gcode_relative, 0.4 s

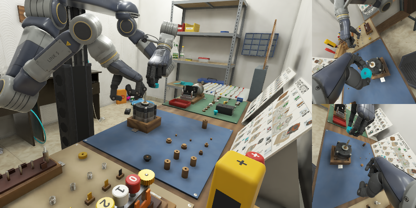R 408 -163 153, 0 0 -100, 58 81 0, 23, tips 16 21 106, 17 74 108, 6 44 74, -10 40 66, -21 39 60. L 377 38 181, -1 5 -100, -20 98 6, 30, tips 15 -23 124, 24 -68 125, 6 -69 125, -10 -42 56, -22 -42 51. Base. Camera 764 -585 332, -49 82 -32, 85 53 6

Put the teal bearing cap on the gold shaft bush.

T1 G91 G1 X-0.1 Y-0.4 Z0.0 A0.0 B0.0 C0.0 S23.3
T2 G91 G1 X-6.7 Y-42.3 Z4.0 A0.1 B-0.1 C-1.8 S15.2
T2 M100 (thumb) -0.9 6.0 1.9
T2 M100 (index) 0.4 -2.8 0.4
T2 M100 (middle) 0.2 -2.6 0.6
